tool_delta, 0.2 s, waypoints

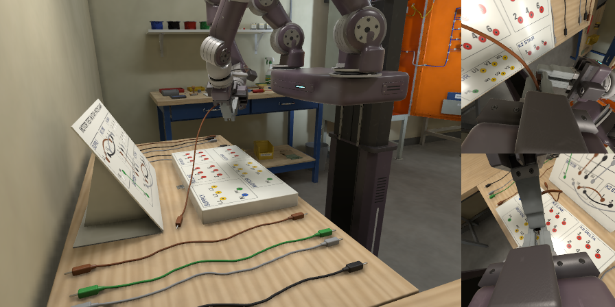R -8 193 990, -16 58 -80, -98 -1 19, 12. L -14 176 968, 11 82 56, 16 -57 80, 12. Base. Camera 1210, -1 31 95, 100 3 0

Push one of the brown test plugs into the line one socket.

R500500499500500500518 L500500500500500500488 B500500500
